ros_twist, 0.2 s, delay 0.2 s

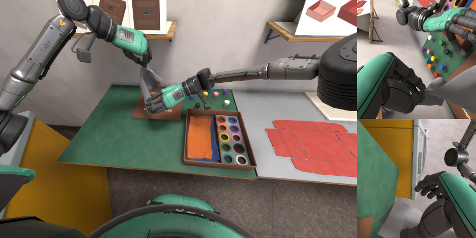R 476 154 192, 27 76 -60, -89 44 16, 75, tips 15 2 125, 21 92 126, 4 92 125, -13 93 122, -27 93 108. L 552 209 336, 54 4 -84, -6 100 1, 0, tips 14 -36 123, 22 -48 125, 4 -46 126, -13 -47 122, -28 -49 109. Base. Head 8 46. Camera 120 12 560, 62 10 -78, 14 -99 -1

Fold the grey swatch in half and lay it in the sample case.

right_twist: {linear: {x: 0.023, y: 0.063, z: -0.022}, angular: {x: 0.00, y: 0.00, z: 0.00}}
right_gripper: {position: 0.067}
right_thumb: {thumb_x: 0.001, thumb_y: 0.031, thumb_z: 0.000}
right_index: {index_x: 0.000, index_y: -0.015, index_z: 0.000}
right_middle: {middle_x: 0.000, middle_y: -0.005, middle_z: 0.000}
right_ring: {ring_x: 0.000, ring_y: -0.029, ring_z: 0.000}
right_little: {little_x: 0.000, little_y: -0.024, little_z: 0.005}
left_twist: {linear: {x: 0.000, y: 0.000, z: 0.000}, angular: {x: 0.00, y: 0.00, z: 0.00}}
left_gripper: {position: 0.000}
left_thumb: {thumb_x: 0.000, thumb_y: 0.000, thumb_z: 0.000}
left_index: {index_x: 0.000, index_y: 0.000, index_z: 0.000}
left_middle: {middle_x: 0.000, middle_y: 0.000, middle_z: 0.000}
left_ring: {ring_x: 0.000, ring_y: 0.000, ring_z: 0.000}
left_little: {little_x: 0.000, little_y: 0.000, little_z: 0.000}
cmd_vel: {linear: {x: 0.000, y: 0.000}, angular: {z: 0.00}}
head: {pan: 0.00, tilt: 0.00}
